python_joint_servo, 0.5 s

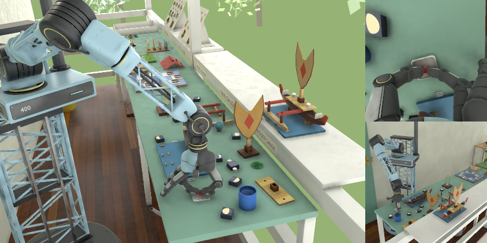R joints 4 65 38 93 -55 42 -155, 718 265 14, 0 0 -100, -81 -59 0, 7, tips 0 -18 158, 30 122 159, 0 12 160, -30 122 159. Torso joints 686. Camera 1463 -458 781, -67 60 -43, 69 73 -6
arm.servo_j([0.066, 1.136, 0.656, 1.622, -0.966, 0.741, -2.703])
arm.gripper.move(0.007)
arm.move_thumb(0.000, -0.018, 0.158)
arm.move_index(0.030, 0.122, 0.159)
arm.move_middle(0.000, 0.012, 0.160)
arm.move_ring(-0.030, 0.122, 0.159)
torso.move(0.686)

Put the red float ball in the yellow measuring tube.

arm.servo_j([0.089, 1.070, 0.695, 1.650, -0.925, 0.784, -2.723])
arm.gripper.move(0.000)
arm.move_thumb(0.000, -0.016, 0.157)
arm.move_index(0.030, 0.106, 0.170)
arm.move_middle(0.000, 0.006, 0.157)
arm.move_ring(-0.030, 0.106, 0.170)
